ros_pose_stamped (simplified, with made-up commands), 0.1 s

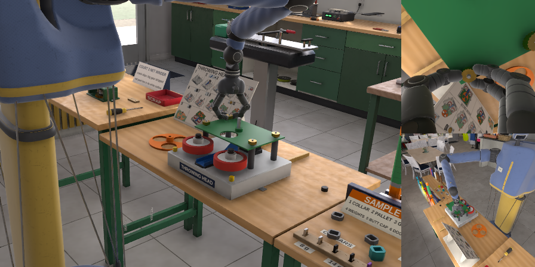R 649 -129 915, 0 1 -100, -88 48 0, 15, tips 0 -21 157, 15 18 159, -15 15 158. Base. Camera -515 -1518 1548, 55 75 -36, 81 -58 3
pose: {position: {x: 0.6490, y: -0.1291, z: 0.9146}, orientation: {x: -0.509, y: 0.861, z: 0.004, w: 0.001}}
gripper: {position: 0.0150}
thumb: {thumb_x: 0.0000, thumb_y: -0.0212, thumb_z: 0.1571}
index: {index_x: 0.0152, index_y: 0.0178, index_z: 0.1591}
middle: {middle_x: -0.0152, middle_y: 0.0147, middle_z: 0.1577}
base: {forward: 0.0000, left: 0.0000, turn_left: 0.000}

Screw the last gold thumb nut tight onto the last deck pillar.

pose: {position: {x: 0.6485, y: -0.1288, z: 0.9154}, orientation: {x: -0.307, y: 0.952, z: 0.002, w: 0.003}}
gripper: {position: 0.0003}
thumb: {thumb_x: 0.0000, thumb_y: -0.0044, thumb_z: 0.1482}
index: {index_x: 0.0152, index_y: 0.0036, index_z: 0.1523}
middle: {middle_x: -0.0152, middle_y: 0.0038, middle_z: 0.1526}
base: {forward: -0.0001, left: 0.0000, turn_left: 0.000}
